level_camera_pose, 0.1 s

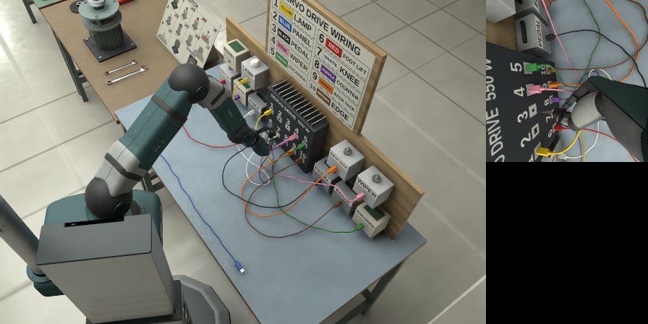R 103 1204 1007, 40 35 85, 17 88 -44, 3, tips 15 33 124, 16 59 125, 7 45 63. Base. Camera 2158, 0 80 59, 100 0 0
R526801502540535585517588456003t500500500i500500500m500500500 B500500500

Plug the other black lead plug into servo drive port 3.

R526801502540535585516588456000t501507498i501493498m500501499
